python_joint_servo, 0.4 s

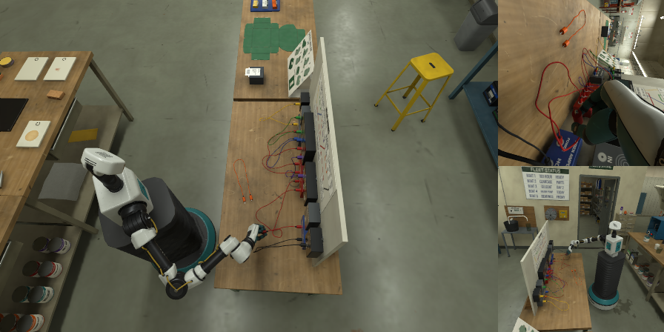R joints 8 61 105 83 -46 -87, 542 -419 143, 74 -18 -65, 24 97 0, 3, tips 15 35 124, 15 61 125, 7 45 63, -10 43 56, -22 42 51. Torso joints 324. Base. Camera 374 -727 1562, 17 44 -88, 89 -45 -5
arm.servo_j([0.133, 1.065, 1.834, 1.457, -0.805, -1.521])
arm.gripper.move(0.003)
arm.move_thumb(0.015, 0.035, 0.124)
arm.move_index(0.015, 0.061, 0.125)
arm.move_middle(0.007, 0.045, 0.063)
arm.move_ring(-0.010, 0.043, 0.056)
arm.move_little(-0.022, 0.042, 0.051)
torso.move(0.324)
base.move(0.000, 0.000, 0.000)

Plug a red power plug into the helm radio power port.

arm.servo_j([0.139, 1.142, 1.578, 1.983, -1.180, -2.212])
arm.gripper.move(0.000)
arm.move_thumb(0.019, 0.057, 0.115)
arm.move_index(0.020, 0.038, 0.115)
arm.move_middle(0.006, 0.044, 0.063)
arm.move_little(-0.021, 0.042, 0.051)
